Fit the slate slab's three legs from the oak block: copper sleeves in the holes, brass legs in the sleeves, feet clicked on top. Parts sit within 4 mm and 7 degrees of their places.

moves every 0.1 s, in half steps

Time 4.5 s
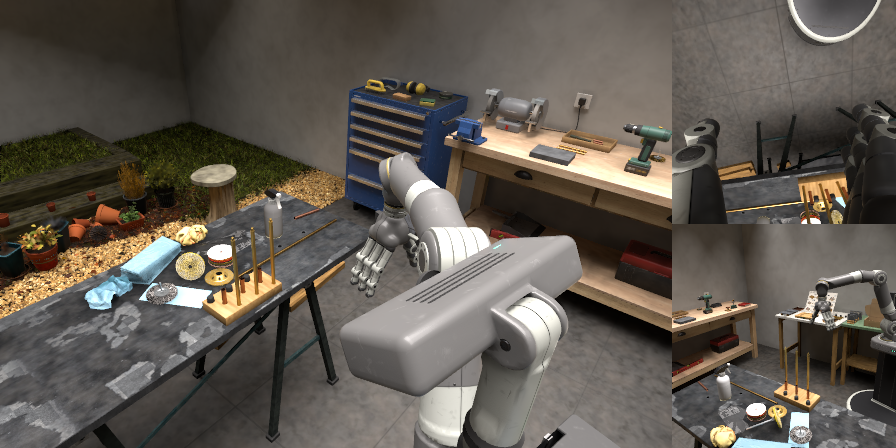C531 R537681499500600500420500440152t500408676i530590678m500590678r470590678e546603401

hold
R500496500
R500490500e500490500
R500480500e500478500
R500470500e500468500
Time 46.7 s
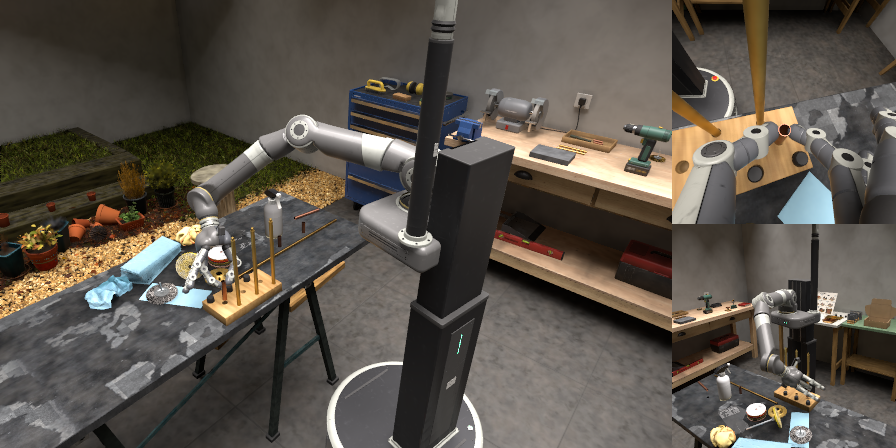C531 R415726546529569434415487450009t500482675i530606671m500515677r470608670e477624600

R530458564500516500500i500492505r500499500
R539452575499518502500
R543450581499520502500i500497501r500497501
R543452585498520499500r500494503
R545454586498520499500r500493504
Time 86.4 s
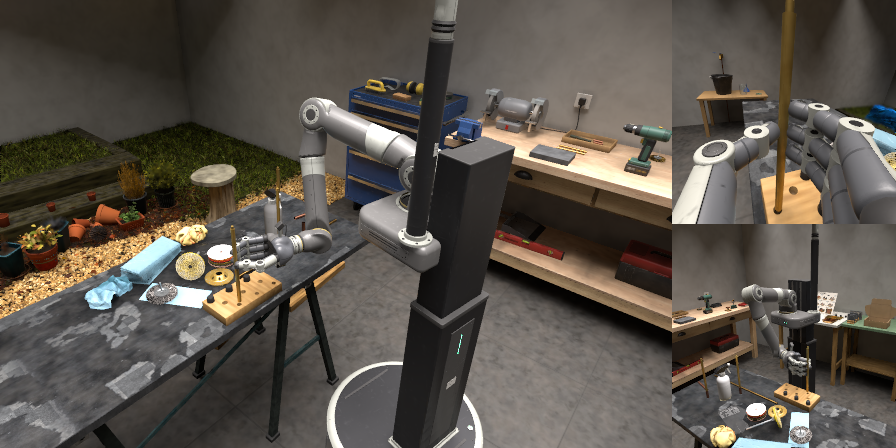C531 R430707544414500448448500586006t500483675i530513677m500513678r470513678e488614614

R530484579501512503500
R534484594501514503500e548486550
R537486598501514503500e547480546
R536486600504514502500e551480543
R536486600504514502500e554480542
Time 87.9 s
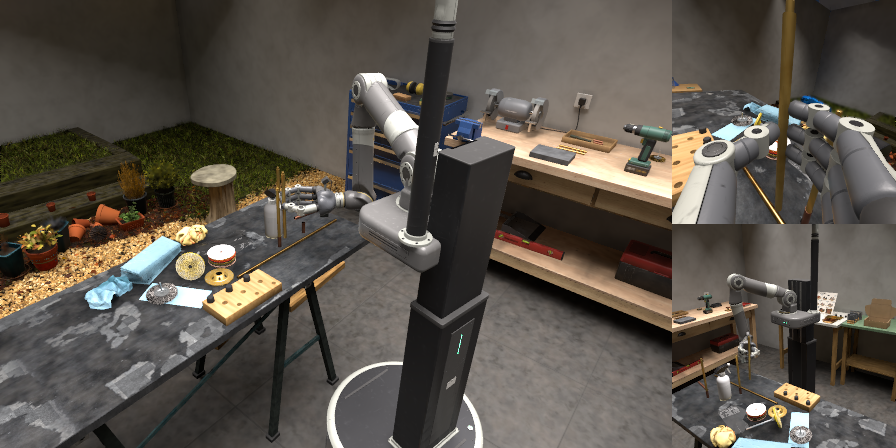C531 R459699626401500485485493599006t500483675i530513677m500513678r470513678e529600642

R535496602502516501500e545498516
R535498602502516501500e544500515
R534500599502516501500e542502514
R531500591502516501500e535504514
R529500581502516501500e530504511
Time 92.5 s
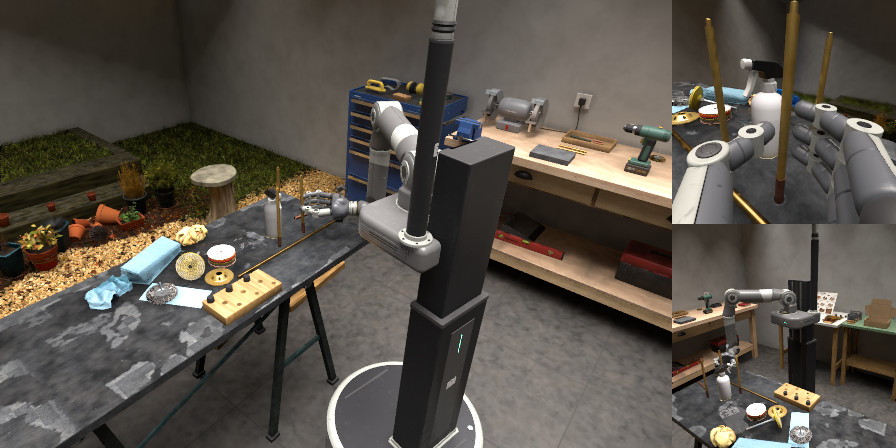C531 R472725667400500506506500600021t500477676i530521678m500521678r470522678e545626654

R504500500m500501500
R518500499
R536500499
R549500498e524498504
R552500497e524502504
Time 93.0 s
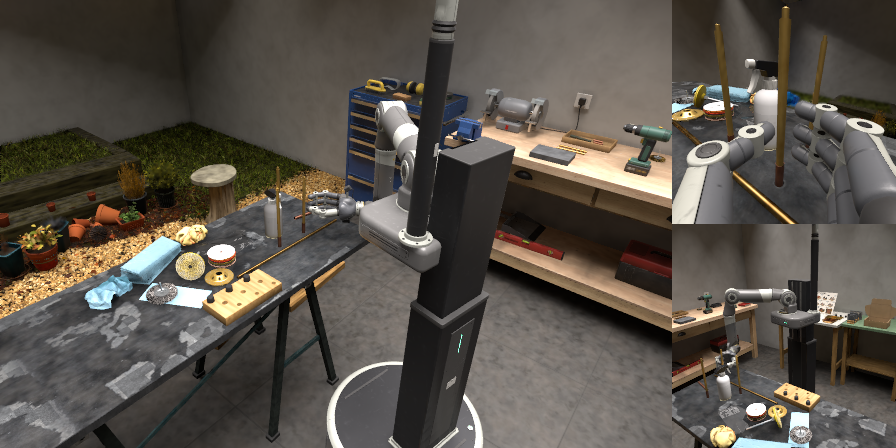C531 R481725666400500506506500600021t500477676i530521678m500521678r470522678e548626654

R531500499
R509500500
hold
hold
Rt500499500i500501500
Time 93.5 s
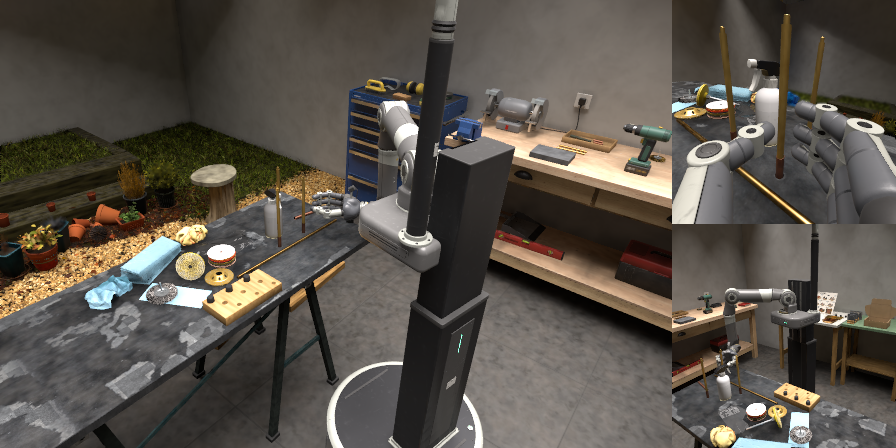C531 R484725666400500506506500600021t500477676i530521678m500522678r470522678e551626655

Rt500491504i500513504m500508503r500513504
Rt500473507i500540506m500530506r500540506
Rt500448505i500570497m500553504r500570497
Rt500440498i500580482m500554498r500580482
Rt500455495i500558480m500542494
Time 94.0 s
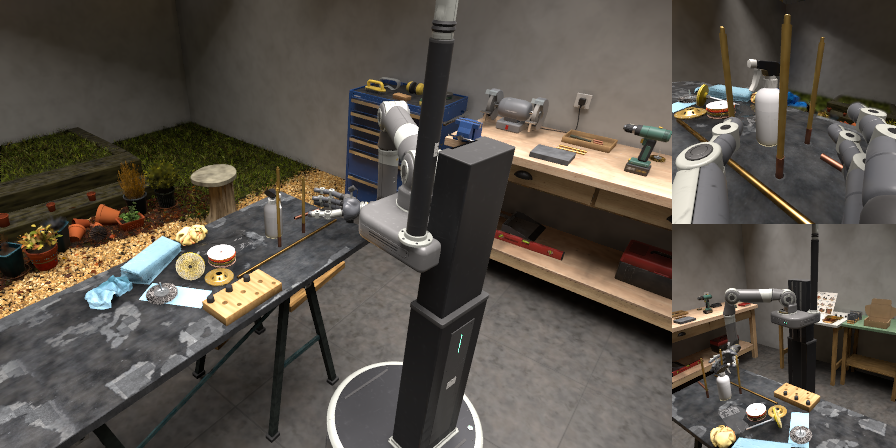C531 R484725666400500506506500600125t500426682i530597675m500575683r470597675e551626655

Rt500475494i500532484m500523494r500531484
Rt500487495i500515490r500516489
Ri500511492r500511492
Rt500496498i500508493r500509493
Rt500500499m500499500
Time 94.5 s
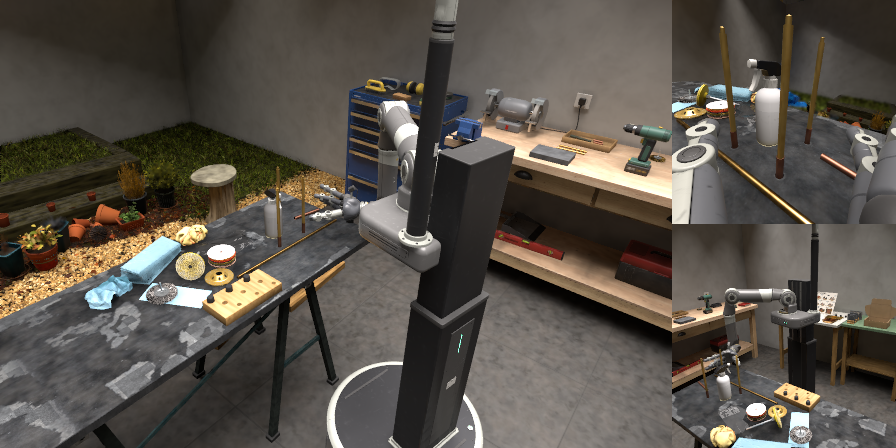C531 R484725666400500506506500600152t500408676i530623658m500590678r470623658e551626655

R501502498500502496500t500509500i500501499m500490500
R500506496500504491500t500511500m500488500
R499514493498506486500t500510499m500490499
R498520490496510479500t500509499m500490499
R496524485496514470500t500507499m500489499
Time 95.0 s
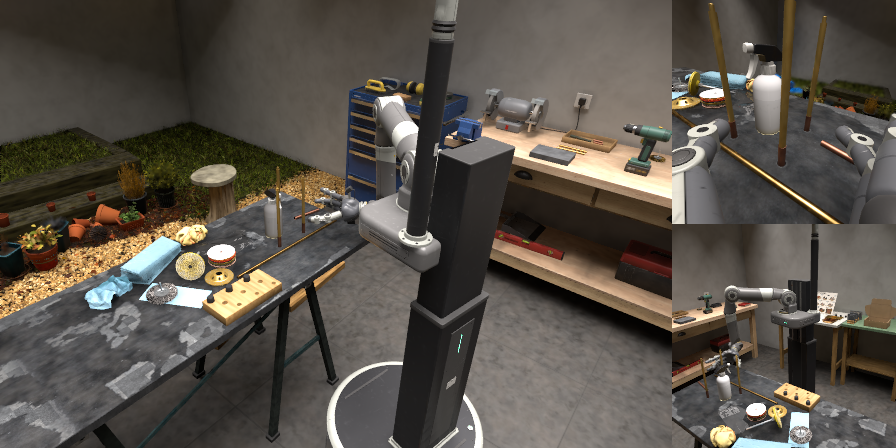C531 R483729665402514512513501599129t500422676i530623659m500574678r470624657e546622653

R495528478493518462500t500507500m500488500
R492528470491518456500t500506500m500488500e415434459
R488524464489518456500t500507500m500487500
R483520455489518456500t500508500m500488500
R481516445487516455500t500508499m500488500
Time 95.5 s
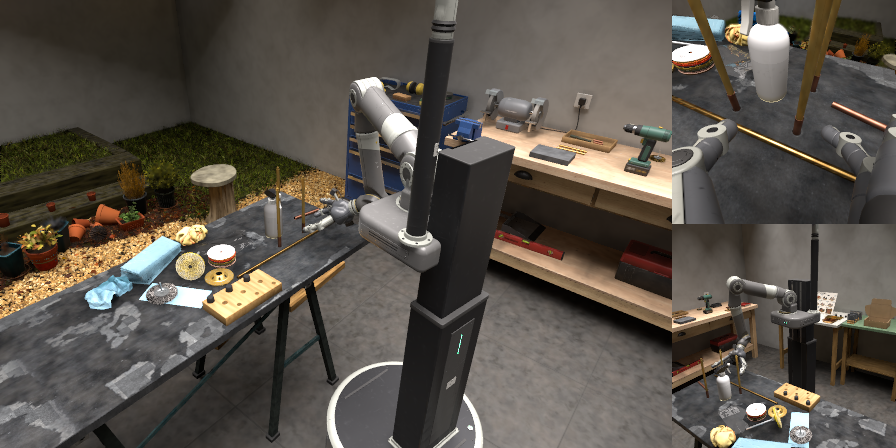C531 R481736655418552524530502596101t500431676i530623659m500556678r470624657e525605642

R477510435486514454500t500509499m500488500e403420404
R470506425486512454500t500509500m500488500e405420389
R465500416485510456500t500509500m500488500e419420378
R462496408484508458500t500510500m500488500e434422374
R460490405483506459500t500510500m500488500e451430375
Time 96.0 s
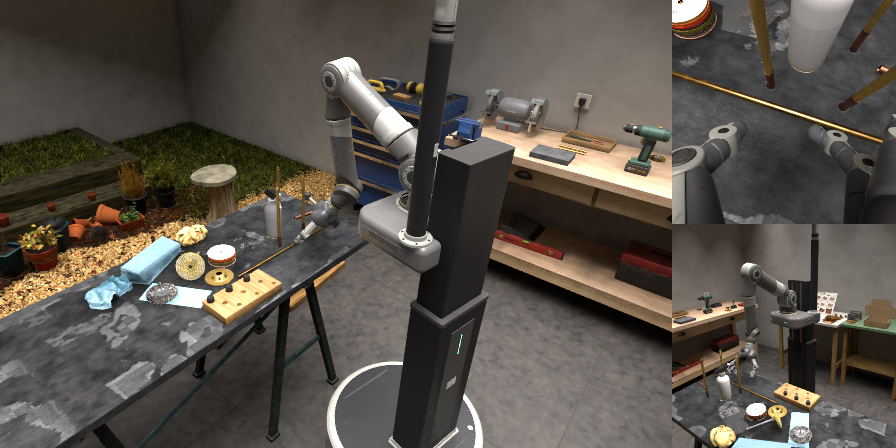C531 R473738633447582521540502592071t500444676i530623659m500538678r470624657e503584614

R454486407486502463500t500510500m500489500e468438387
R452486408488498464500t500512500m500495500
R449486409489496466500t500512500m500496500
R446484410489494471500t500512500
R443486413491492472500t500512500
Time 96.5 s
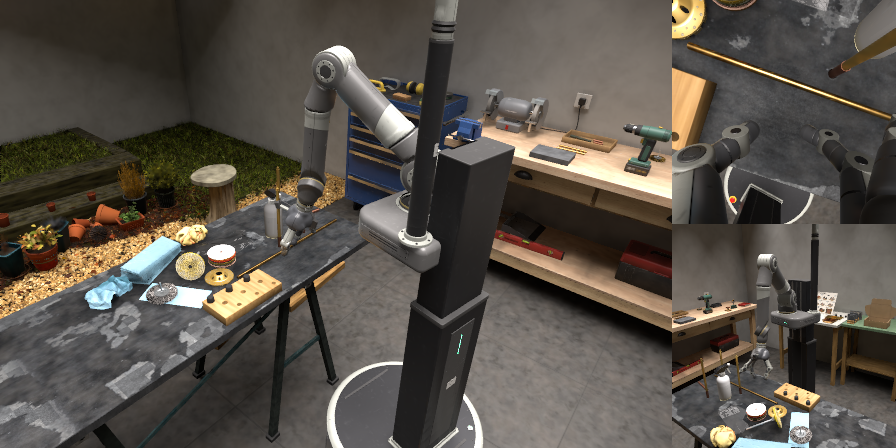C531 R461735608474596510538500593047t500459676i530623659m500530678r470624657e498572590

R442488415493488473500t500504500m500499500
R438488415492486474500t500506498i500500499m500488497r500497502
R434490418494486475500t500505500i500502498m500499500r500500499
R432494423495484476500r500501499e472526483
R430498427495480476500m500506502e466538489
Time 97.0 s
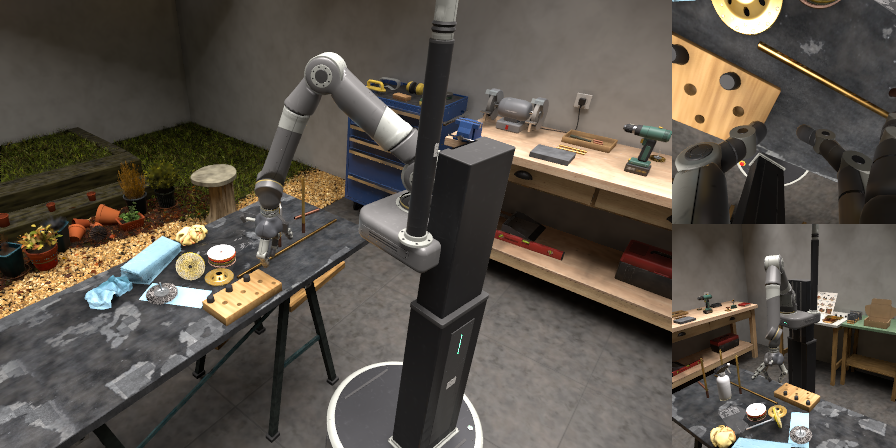C531 R446732587495600504526498596036t500467676i530621660m500526677r470623657e492574580

R427504434495478476500i500505496m500503501e458548486
R433508444497478481500t500501500e457554483
R443510457498482484500t500501500i500503497
R456508471499486488500i500501499
R469508482499490493500
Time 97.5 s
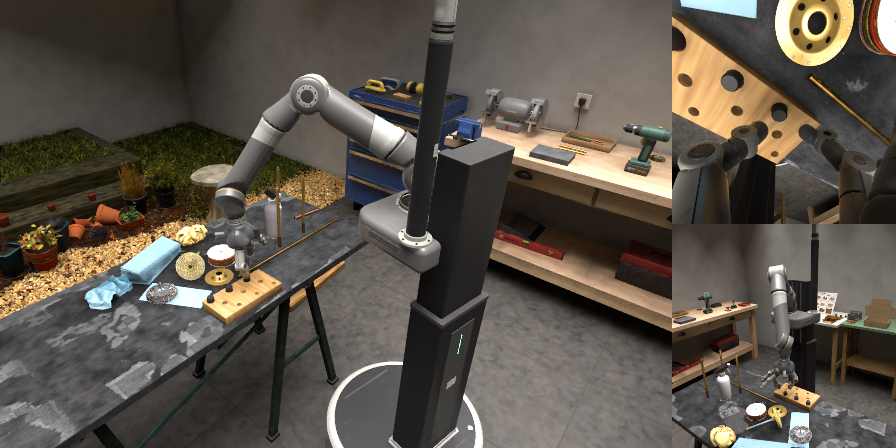C531 R429734574512599502508497600037t500468676i530625657m500528678r470625657e482588576

R484504491500494496500
hold
hold
hold
R500500500
hold
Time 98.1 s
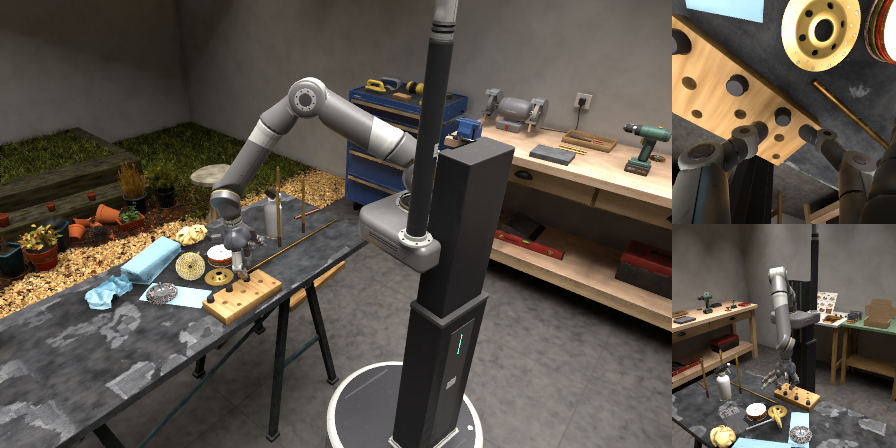C531 R427735573514599503505497600036t500468676i530625657m500528678r470625657e480590575

R500502500t500501500m500499500
R499510502t500508498i500497503m500488497r500497503
R499518502t500504500i500499500m500497500r500500501
R500522500502500501500t500509498i500497502m500487496r500497503
R500522500t500500501i500501499m500504501r500501499
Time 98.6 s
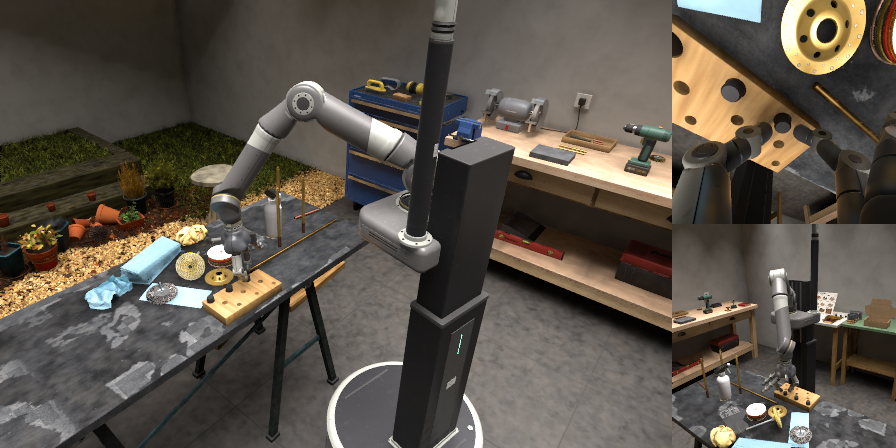C531 R427739573514599503505496600021t500475675i530619662m500519676r470623658e479592575

R500518500i500505496
R502514501t500497501i500505496
R502508501i500503497
Ri500501499
hold
Rt500504500m500496500
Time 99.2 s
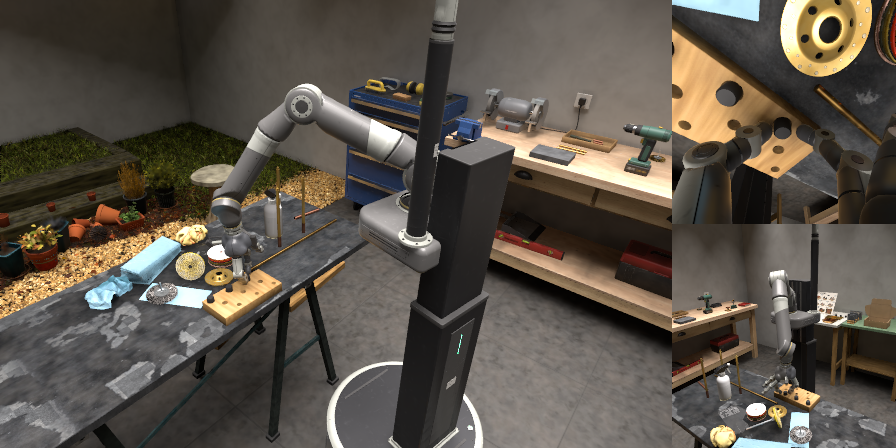C531 R427741573514599503505496600028t500473675i530622659m500525678r470623659e478594575

hold
Rm500496500
R500502500500500500500t500504500m500496500
Rt500504500m500496500
Rt500504500m500496500
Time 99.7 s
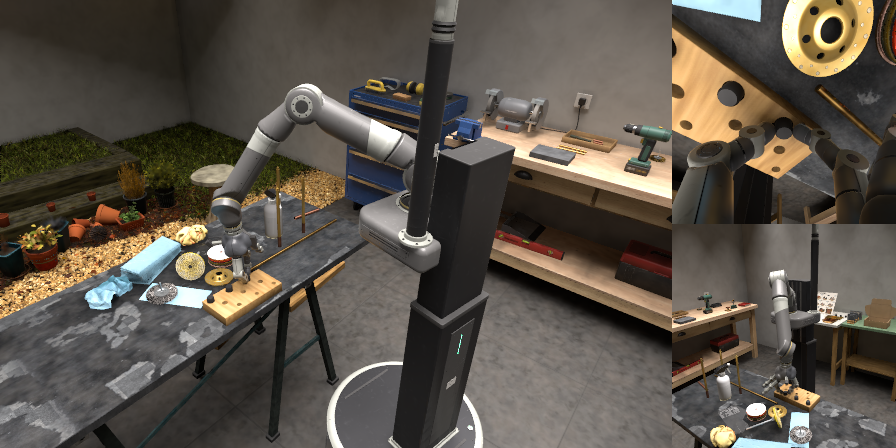C531 R427741573514599503505496600020t500477676i530623659m500521678r470623659e478594575

Rt500506498i500501499m500489496r500501499
Rt500517493i500498502m500473488r500498502
Rt500527487i500494505m500460477r500494505
Rt500528486i500491507m500459477r500491507
R502496501t500529486i500491507m500459476r500491507
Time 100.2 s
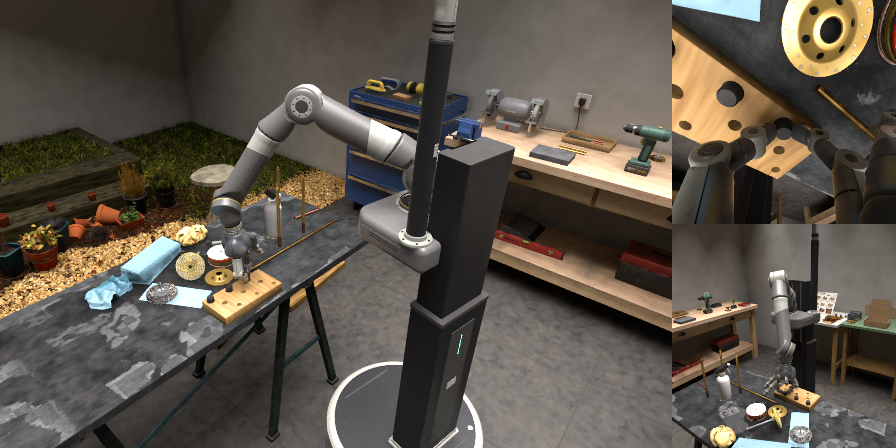C531 R427741573514599503505496600015t500479675i530614666m500518677r470614666e478595575

R502484501t500528487i500494505m500459477r500494505
R500472504i500497502r500497502
R500466520500498500500
R500460535500494500500i500498501r500498501
R498448552500492500500i500497502r500497502
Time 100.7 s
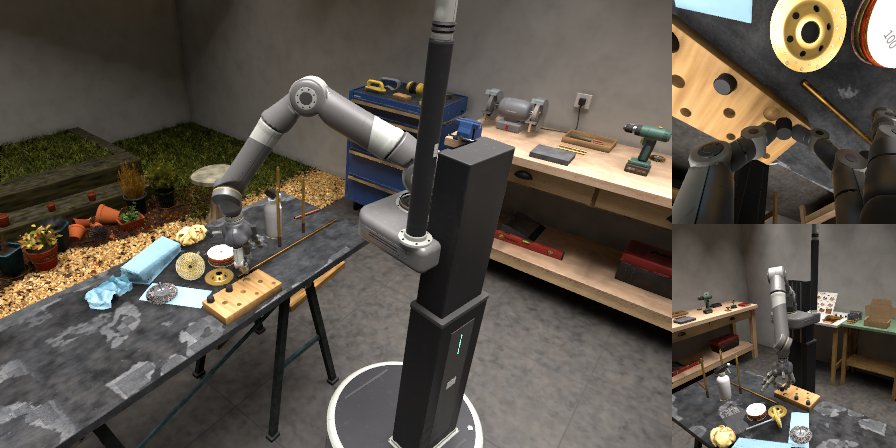C531 R427732578513599504502496600015t500480675i530608670m500518677r470608670e481589577

R501436562500492500500
R504430568500492500500i500496502r500496502
R505430570500492500500i500498501r500498501
R507430571501492498500
R508428569499492497500i500497501r500497501
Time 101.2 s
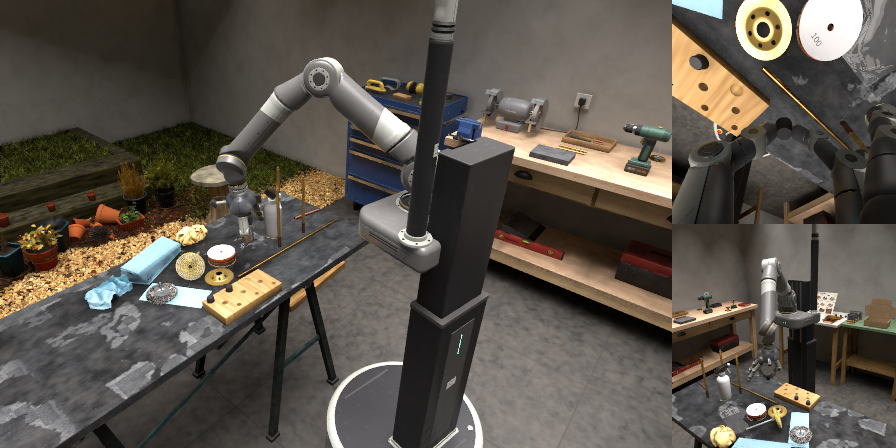C531 R428713597513599505494496600015t500480675i530604672m500518677r470604672e490578584

R510428570499494497500
R514430572501496498500e537470530
R518432572501496498500i500496502r500495502
R521432571i500495502r500495502
R523434572500498500500
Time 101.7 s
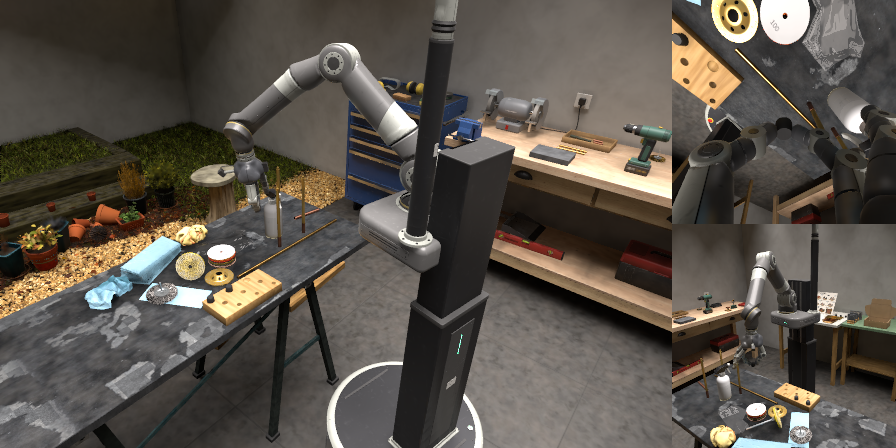C531 R433694617513599505491496599015t500480675i530597675m500518677r470597675e501569592

R527436571i500496502r500497502
R535440573501502498500
R540446571501504498500
R543458561500506500500
R541472549498508499500
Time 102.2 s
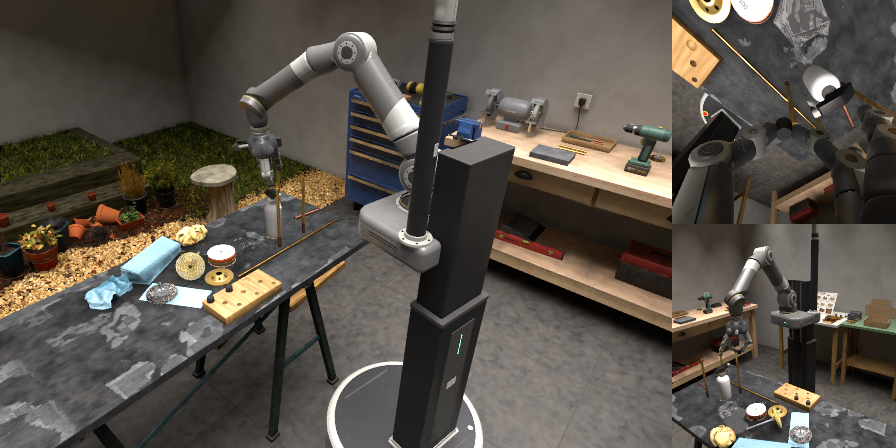C531 R442680634513599505493496600015t500480675i530595677m500518677r470595677e512562595

R534482537501506498500
R522492523501504498500
R509496509
hold
R500500500
hold
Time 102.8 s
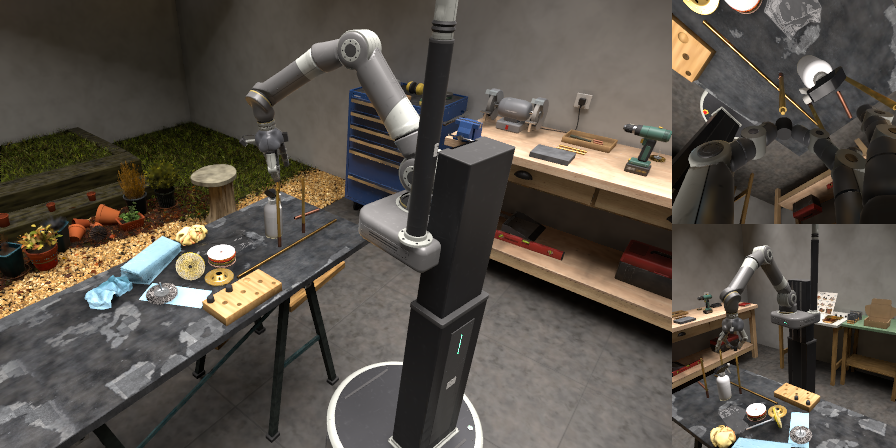C531 R448678639513599504496496600015t500480675i530595677m500518677r470595677e515561596

R500504500500502500500
R500512500
R500520500
R501524498
R501524498
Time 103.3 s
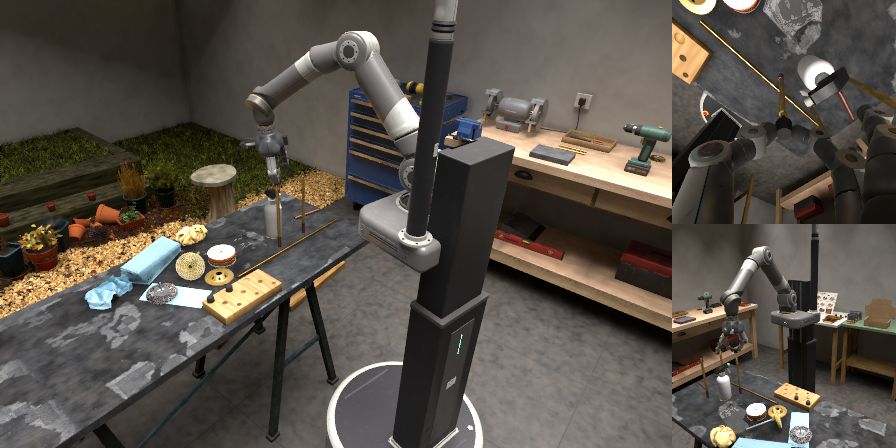C531 R448682639514599504497496600015t500480675i530595677m500518677r470595677e513562597

R500518500
R500512500
R500510500
R500510500
R500510500
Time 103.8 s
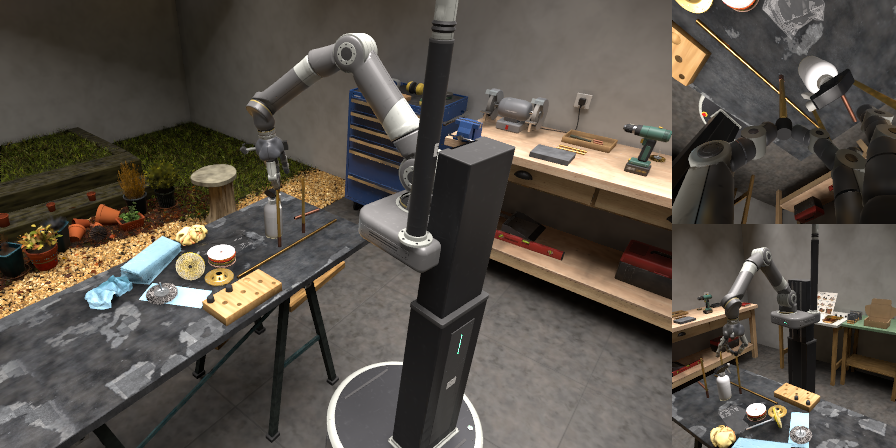C531 R447685639514599504497496600015t500480675i530595677m500518677r470595677e512564598

R500508500
hold
hold
R500508500
R500514500
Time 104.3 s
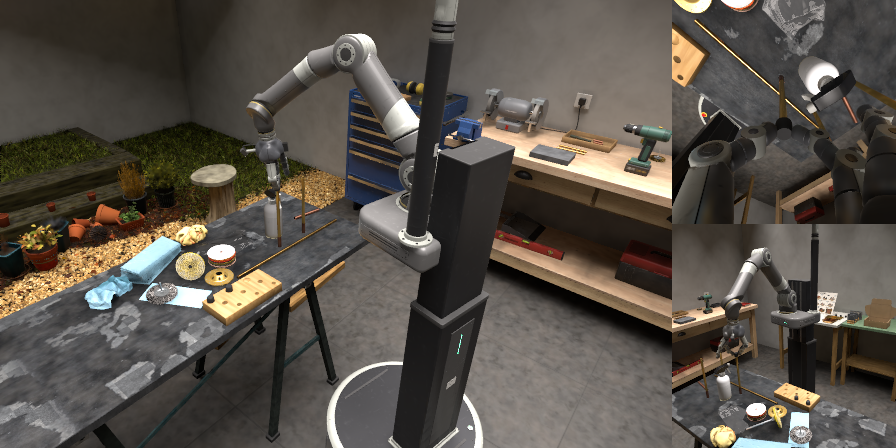C531 R447687639514599504497496600015t500480675i530595677m500518677r470595677e511564598

R500516500
R503522499
R503526499
R503528499
hold
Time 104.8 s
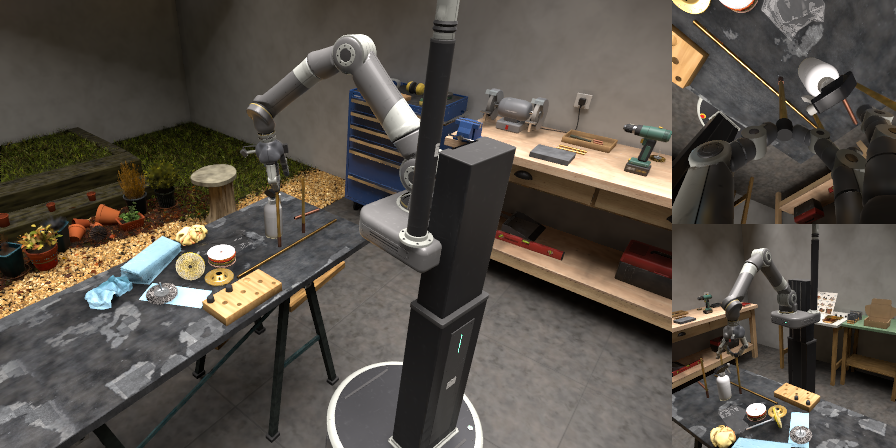C531 R447688639513599505497496600015t500481674i530595677m500519677r470595677e511565599

R503526499
R503516499
R504504500
R502496501
R502488501
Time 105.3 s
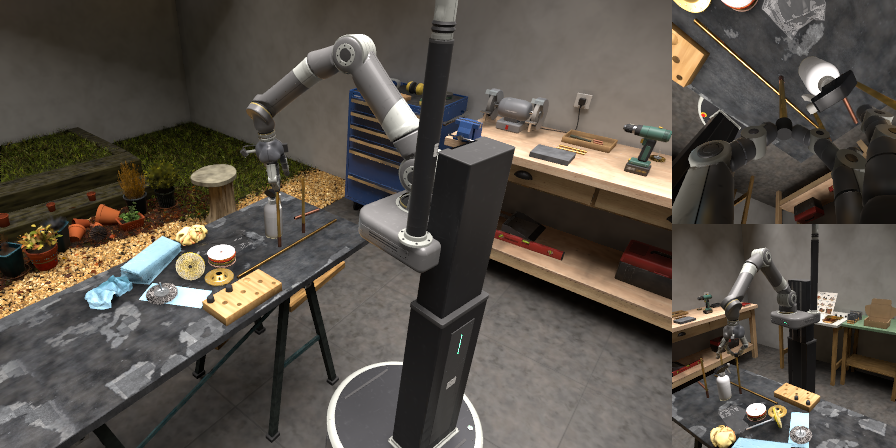C531 R447687639514599504497496600015t500480675i530595677m500519677r470595677e511564598

R500480500
R500478500
R500486500
hold
R500496500
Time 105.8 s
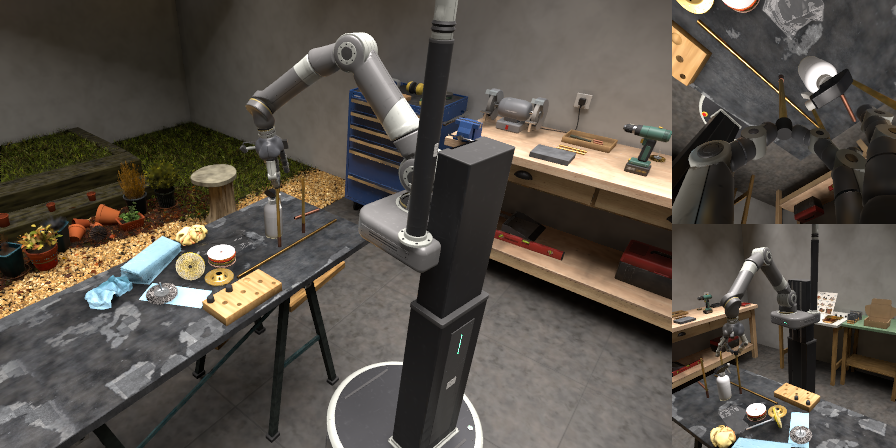C531 R447684639514599504497496600015t500480675i530595677m500519677r470595677e512563598

hold
hold
hold
R500506500
R500514500
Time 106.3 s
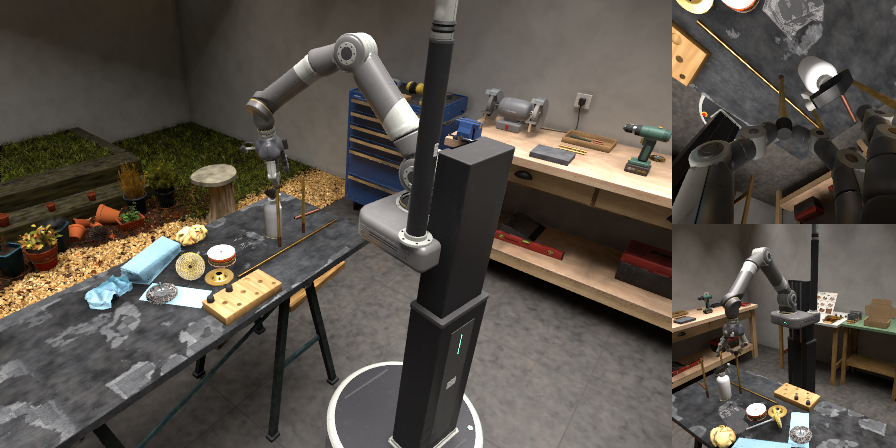C531 R447685639514599504497496600015t500480675i530595677m500519677r470595677e512563598

R502516501
R502514501t500521491m500467484
R501508498t500507497m500488496
Rt500499500m500501500
Rt500498500m500501500
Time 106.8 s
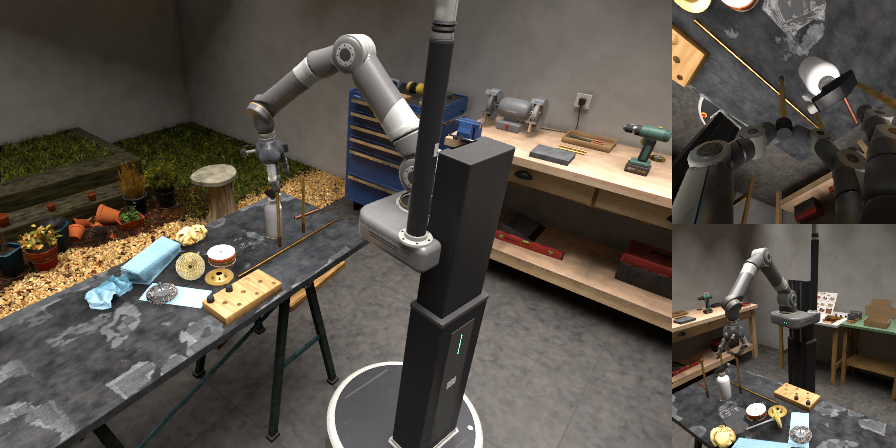C531 R447687639513599504497496600019t500478675i530595677m500521678r470595677e511564598

Rt500500499
Rt500499500m500500499
Rt500495500i500505497m500504500r500505497
Rt500493501i500517491m500506500r500516491
Rt500493501i500517491r500517490
Rt500497501i500516490r500518488
R502496501i500512491r500515489
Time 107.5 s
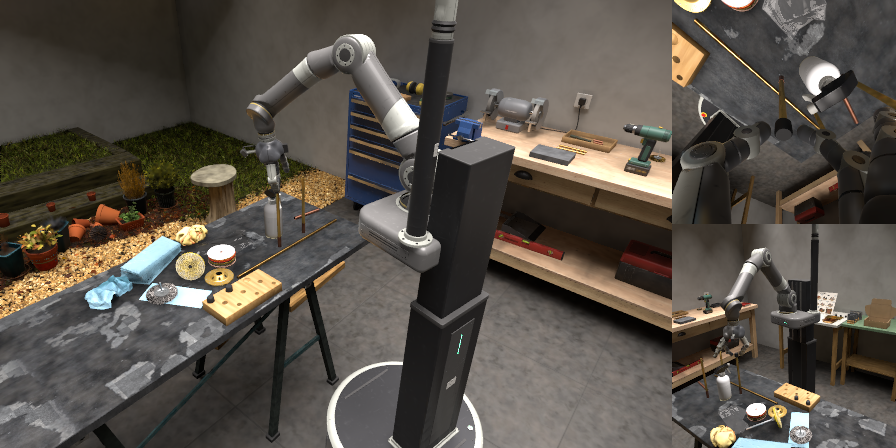C531 R447688639514599504497496600031t500472675i530610669m500526678r470609669e511564598

R502476501i500510492r500512491
R497458497t500498500i500509492m500502500r500508494
R480462476i500506495
R464478453500498500500r500501499
R453498433i500502498
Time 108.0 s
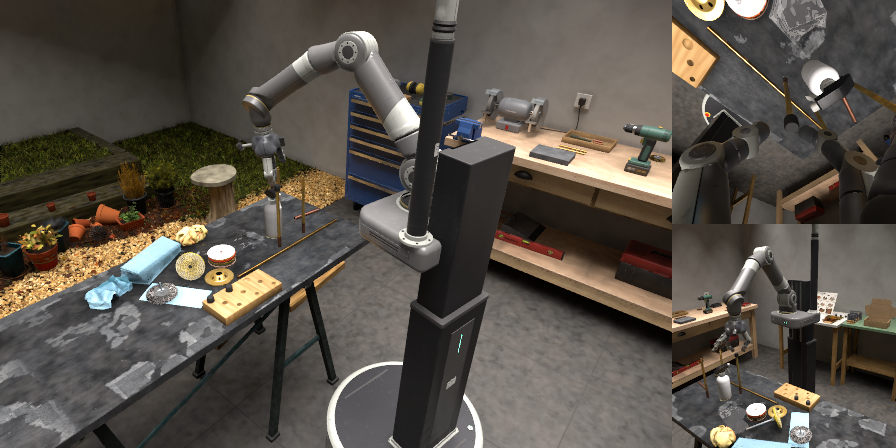C531 R444680634513599504497496600035t500470676i530624657m500529678r470624657e512562595

R451514419t500499500e474510480
R456528412r500503497e470514478
R462536415502500501500e469514475
R464542416
R466546415500502500500
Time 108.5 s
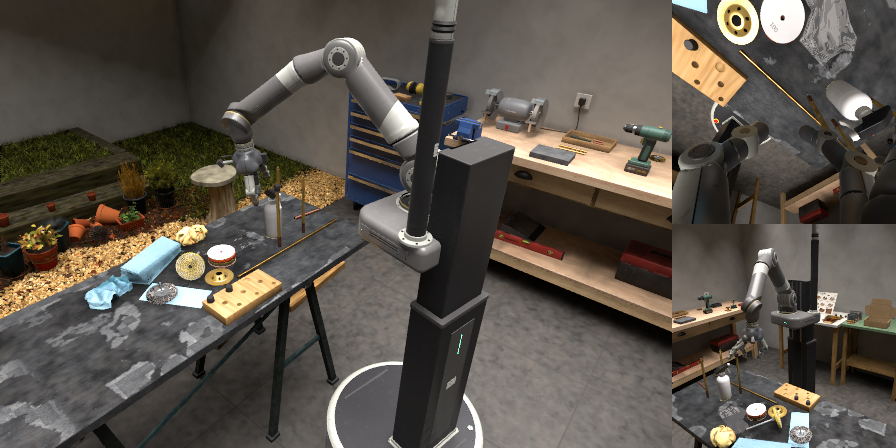C531 R432688611514599505496495600036t500469676i530624657m500529678r470622659e503566588

R469548418
R471550419
R471552419
R470554421499502502500
R470554421
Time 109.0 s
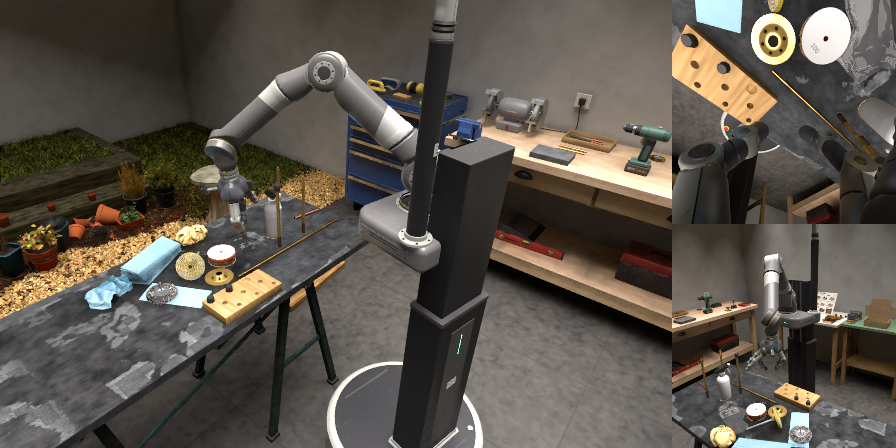C531 R423702588514599505498495600036t500469676i530624657m500529678r470622659e492574580

R470556421
R470556421
R471556423
R469556422
R469558422
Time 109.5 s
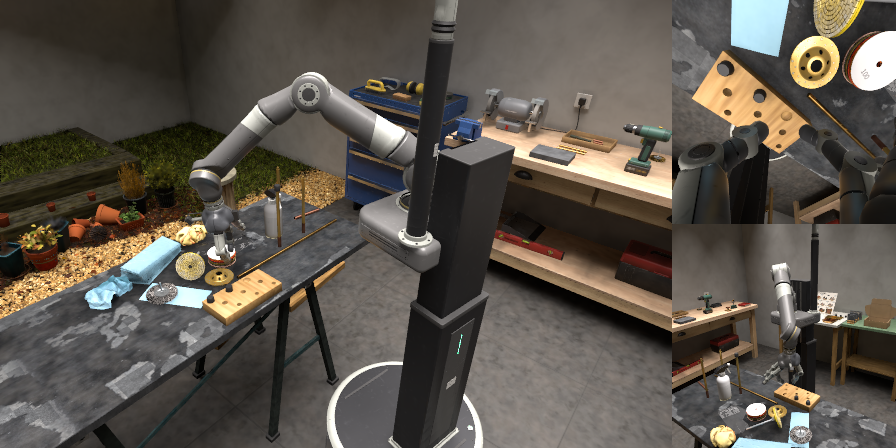C531 R415716569514599505498496600036t500469676i530624657m500529678r470622659e481587570

R467556423e466560469
R466554425497500501500e467562470
R468550435e472560465
R471542443499498502500e478554466
R477530459
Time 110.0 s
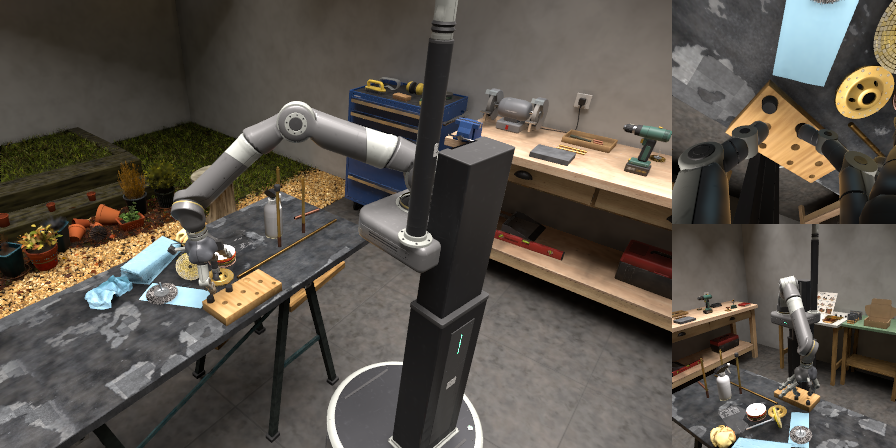C531 R405732547515599504498496600036t500469676i530624657m500529678r470622659e472604560

R485518476
R494510489
hold
hold
hold
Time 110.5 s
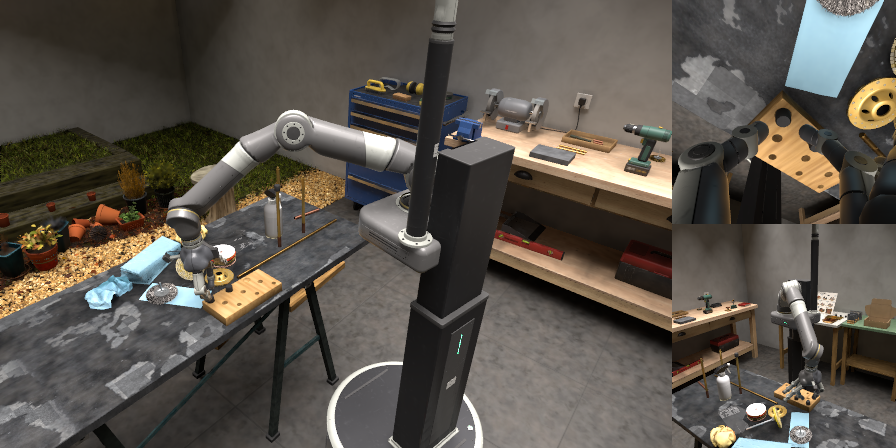C531 R403735544514599504497496600036t500469676i530624657m500529678r470622659e471608558

hold
R500506500t500503500m500497500r500502498
R499516502500498500500t500507499i500498502m500491498r500501499
R499520502t500503500i500501500m500498500r500503498
R500520500t500508498i500498502m500489497r500502498
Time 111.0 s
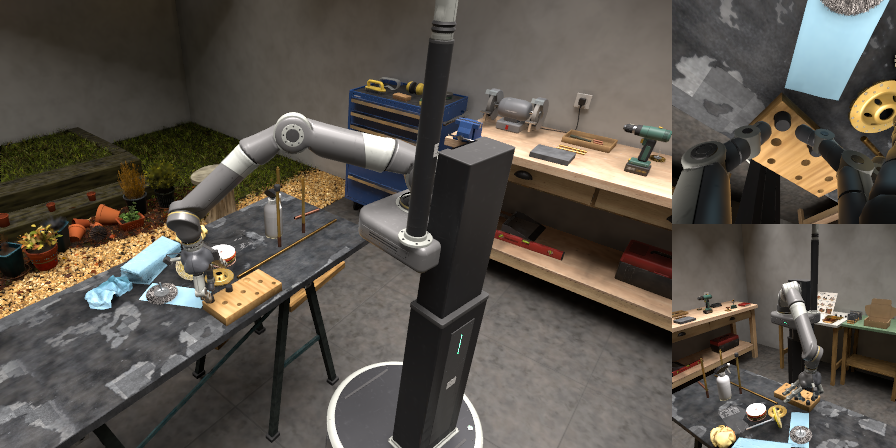C531 R403738544514599504497497600027t500473675i530624657m500523677r470622660e471610558

R502518501t500499500i500501499m500502501r500503497
R502516501
R500508500t500497501
R500502500
hold
Rt500504500m500496500
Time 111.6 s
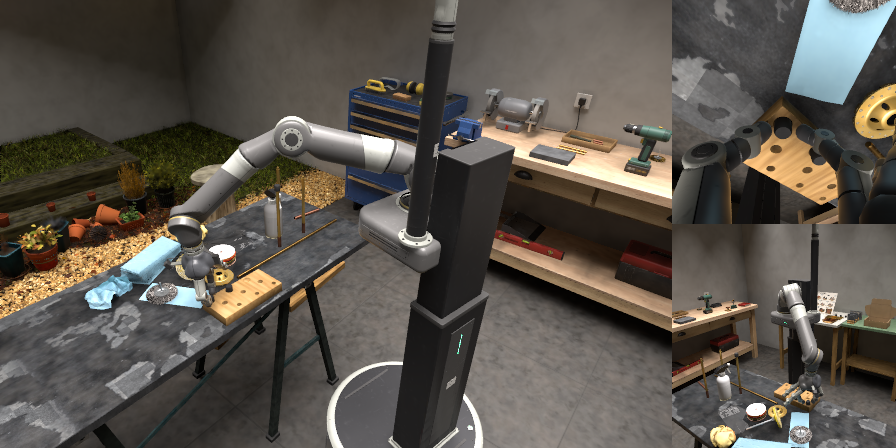C531 R403741544514599504497497600029t500472676i530625656m500525678r470624657e470612558

hold
Rt500504500
Rt500504500m500496500
Rt500504500m500496500
Rt500501500
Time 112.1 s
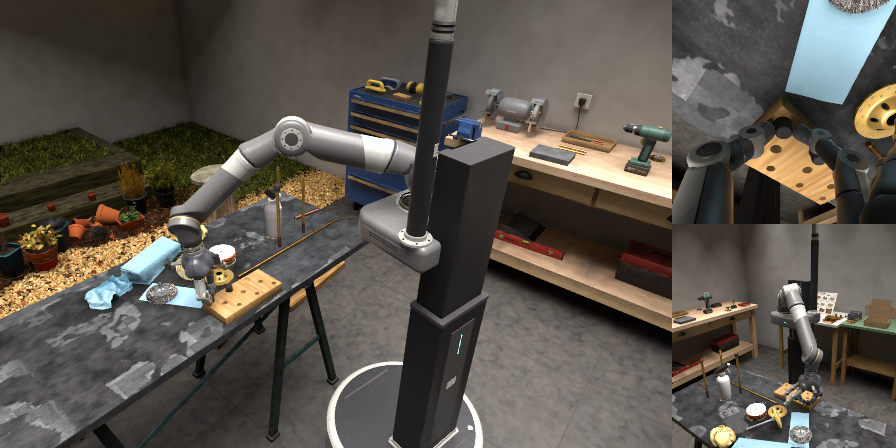C531 R403741544514599504497497600020t500477676i530625656m500520678r470625657e470612558

Rt500505498i500499502m500492497r500499501
Rt500516493i500495505m500476489r500494505
Rt500526488i500493506m500462479r500493506
Rt500528487i500491507m500460477r500492506
R500492500i500492507m500460477r500492506
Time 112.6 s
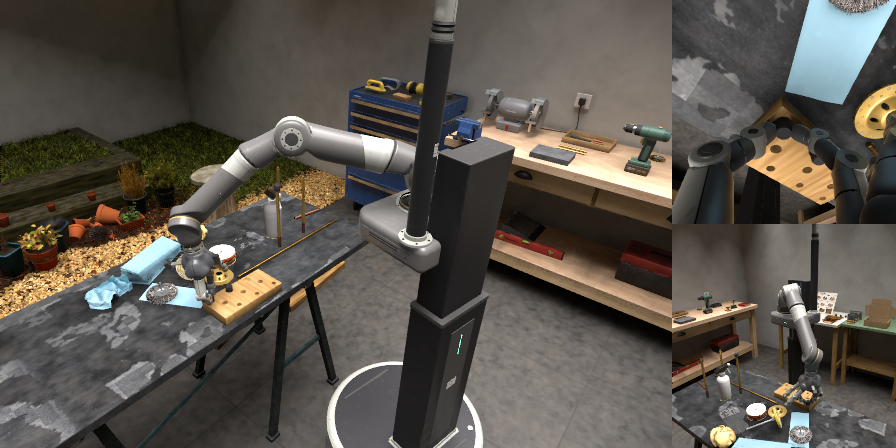C531 R403741544514599504497497600015t500479675i530618663m500518677r470618662e470612558

R500478500i500492506r500492506
R504470511i500492505r500492505
R510472531i500492505r500492505
R515468555i500492505r500492505
R522460573i500492505r500492505
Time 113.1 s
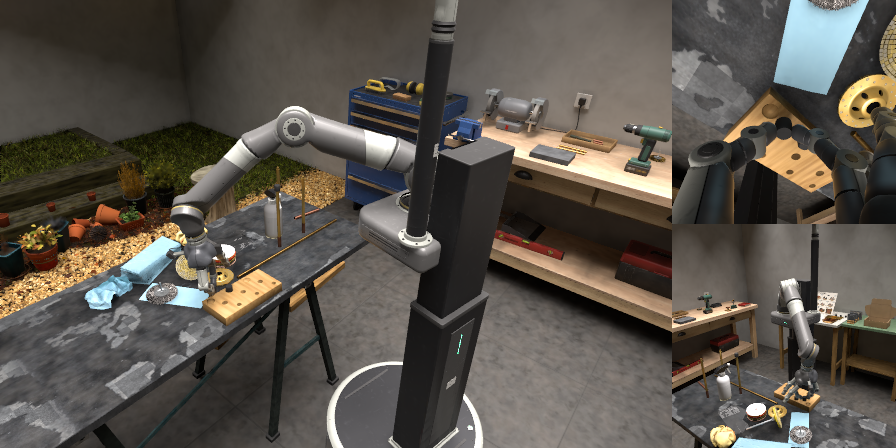C531 R405734550513599504497496600015t500480675i530607670m500518677r470606670e472605562

R526452584i500492504r500492505
R526450588r500493504
R525450590
R527452591i500495502
R526452593e530460551
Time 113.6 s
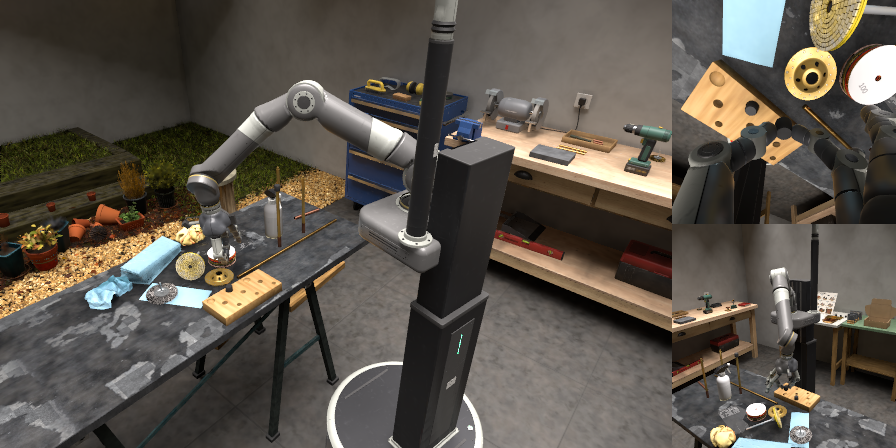C531 R412721575513599504497497600015t500480675i530598675m500518677r470598676e480590575

R526452593e531464549
R526454593e531468543
R526454593e532472541
R524454592
R525456595
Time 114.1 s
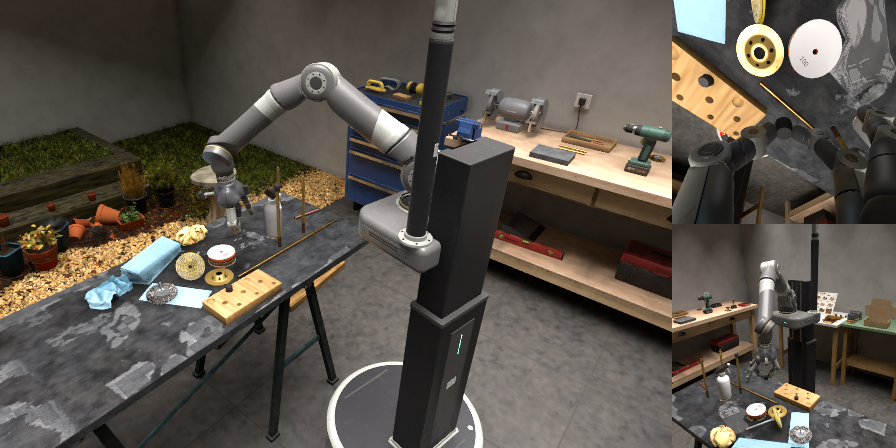C531 R419708600513599504497497600015t500480675i530594676m500518677r470597676e489581587

R525456595
R526458593
R525458595
R527458596
R524458597
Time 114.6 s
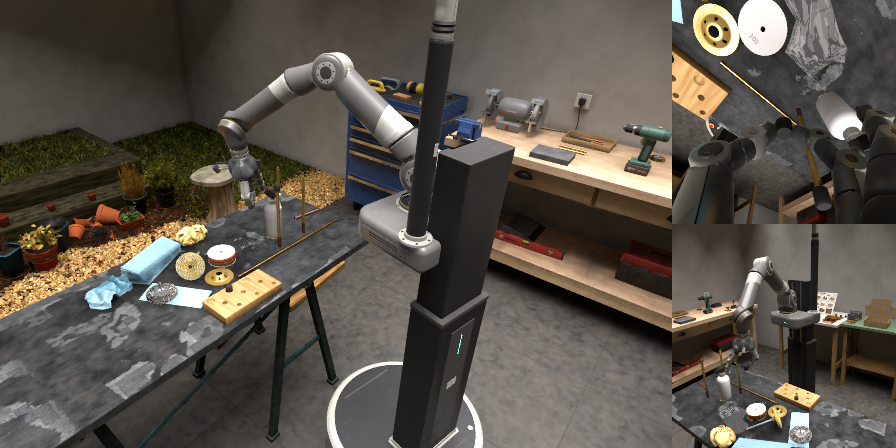C531 R427696627513599504497497600015t500480675i530594676m500518677r470597676e497576596

R526460597
R526462597
R526464597
R526466597
R526468597
